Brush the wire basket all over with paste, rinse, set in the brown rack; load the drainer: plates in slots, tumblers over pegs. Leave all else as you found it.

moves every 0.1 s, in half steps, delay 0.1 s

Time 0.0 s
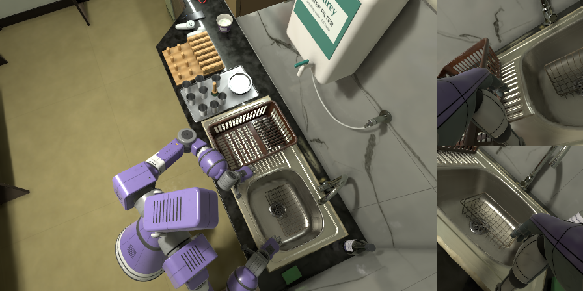C570 R547844248500600500580500560096t515488623i521606624m504606625r487607622e484828181 L523836327500600500420500440096t515512623i521394624m504394625r487393622e451797368

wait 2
Li501500500r500511501
Li502500500m501500500r500542494
Lm502500500r502564467
Li502500500r503553447
hold
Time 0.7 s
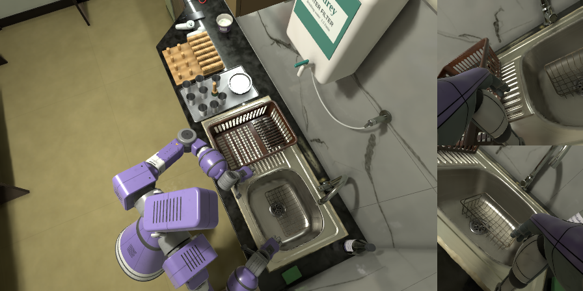C570 R547844248500600500580500560096t515488623i521606624m504606625r487607622e484828181 L523836327500600500420500440096t515512623i523394624m505394625r488448605e451797368

Lr501503475
Lr500500492
Lr500500496
Lr500500498
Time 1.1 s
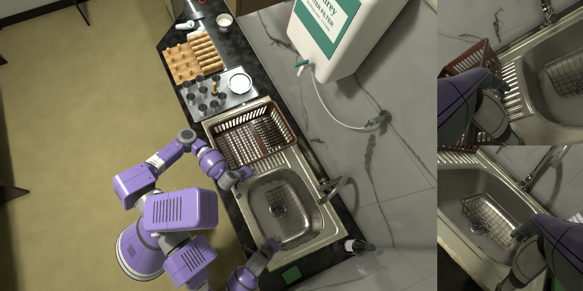C570 R547844248500600500580500560096t515488623i521606624m504606625r487607622e484828181 L523836327500600500420500440096t515512623i524395624m506394625r490460568e451797368

Ri501500500r500489501
Ri502500500m501500500r500458494
Rm502500500r502436467
Rm502500500r503447447
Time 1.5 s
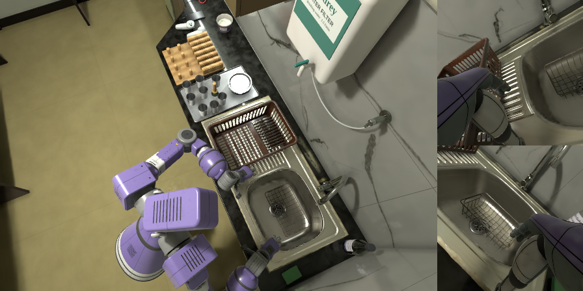C570 R547844248500600500580500560096t515488623i523605624m505606625r488565615e484828181 L523836327500600500420500440096t515512623i524395624m506394625r490460566e451797368

Ri501500500r502475456
Rr501495477
Rr500499493
Rr500500495
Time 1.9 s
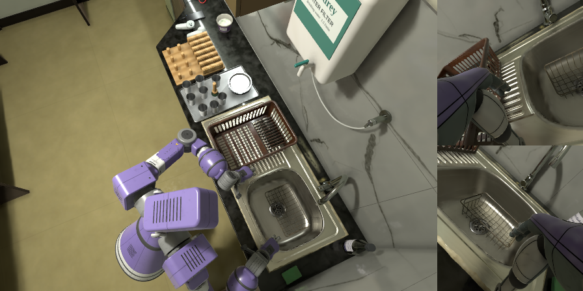C570 R547844248500600500580500560096t515488623i524605624m506606625r490539570e484828181 L523836327500600500420500440096t515512623i524395624m506394625r490460566e451797368

R500492500r500501496e503486492 L500492500e494530485
R502480500e508462481 L502478500502500498500e487568457
R500472502e509446475 L502470500e482580434
R500476500e507446477 L500478500500500500500e482578420
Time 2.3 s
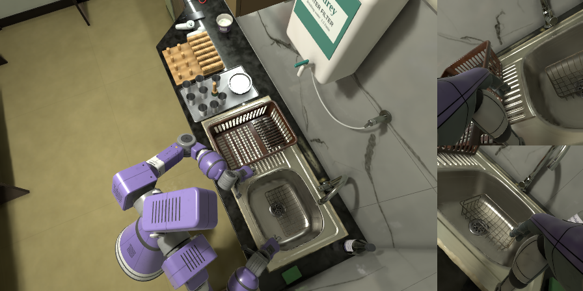C570 R547841248500600500580500560096t515488623i524605624m506606625r490540566e486822178 L523831327501600500420501441096t515512623i524395624m506394625r490460566e449808360

R500502500500500500500 L500502498500500500500e501492506
L504478500
hold
hold
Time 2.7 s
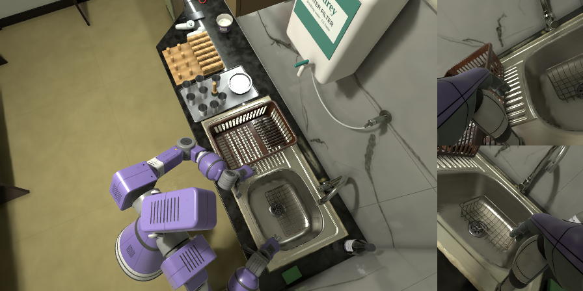C570 R547841248500600500580500560096t515488623i524605624m506606625r490540566e486822179 L523832327501600500420501441096t515512623i524395624m506394625r490460566e449808360

hold
R498496502508500499500t500502500i500496501m500498500 L493480509t500498500i500504501m500502500
R499494506516498498500t500507501i500490501m500493500 L485460522t500493501i500510501m500507500
R497492510528498495500t500511501i500486501m500488500 L471438540498498498500t500489501i500515501m500512500
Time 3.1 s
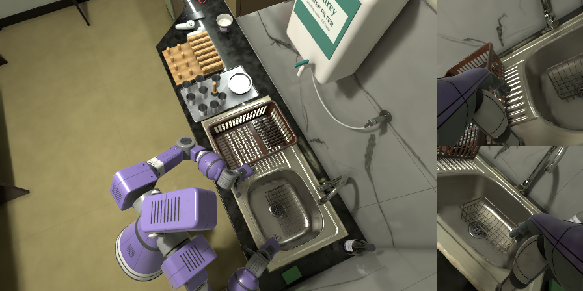C570 R547840249501600506580496560096t515490623i524601625m506604625r490540566e483823179 L522828329501600500420501441096t515510623i524399625m506396625r490460566e448806362

R498492514535498492500t500515501i500488500m500488500 L458426553496498499500t500485501i500512500m500512500e468458550
R496490515537498491500t500512500i500489500m500488500 L450428565498498498500t500488500i500511500m500512500e450432569
R498490514537498491500t500511500i500489500m500488500 L445438573500496498500t500489500i500511500m500512500e436428568
R498490518537498487500t500512500i500488500m500488500 L441448580502496498500t500488500i500512500m500512500e424450556
